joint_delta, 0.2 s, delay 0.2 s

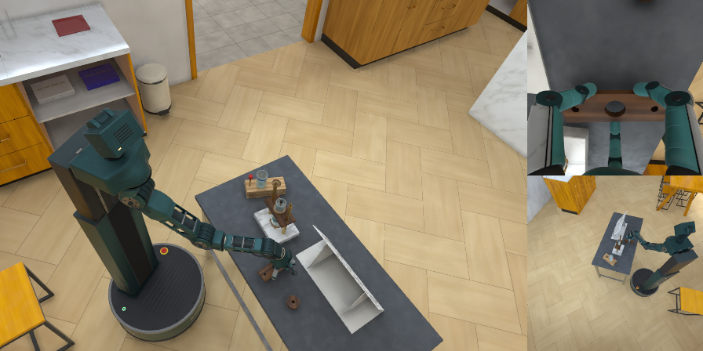R joints -16 36 61 13 -59 160, 617 172 43, 0 0 -100, -84 -54 0, 70, tips 0 -40 151, 35 20 152, -43 25 152. Torso joints 613. Base. Camera 716 -541 1640, -19 58 -79, 91 41 9

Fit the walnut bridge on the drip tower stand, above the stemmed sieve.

R497510679571283425484t500506499i492496498m515491497 B500500500
